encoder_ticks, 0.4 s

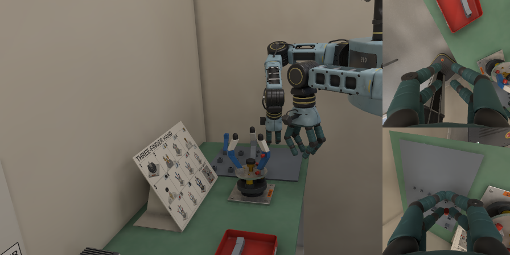R joints 97 35 -119 115 82 -87 -2, 385 -189 165, -2 -38 -92, 12 92 -38, 0, tips 19 -6 130, 19 4 130, -19 12 131, -19 -11 131. L joints 98 71 -93 127 -85 92 5, 384 250 290, 0 0 -100, 64 -77 0, 17, tips 19 17 131, 19 -16 131, -19 -16 131, -19 16 131. Torso joints 845. Base. Camera 656 1178 674, 5 -96 -29, -100 -2 -10
3155,2442,696,3354,2982,1055,2023,0,19,-6,130,19,4,130,-19,12,131,-19,-11,131,3158,2854,995,3489,1077,3094,2110,17,19,17,131,19,-16,131,-19,-16,131,-19,16,131,845,0,0,2048

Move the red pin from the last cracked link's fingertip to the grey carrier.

3122,2490,628,3108,3115,975,1402,1,19,4,125,19,-13,120,-19,-8,121,-19,8,121,3164,2853,1000,3487,1085,3102,2110,17,19,17,131,19,-16,131,-19,-17,131,-19,16,131,839,0,0,2048
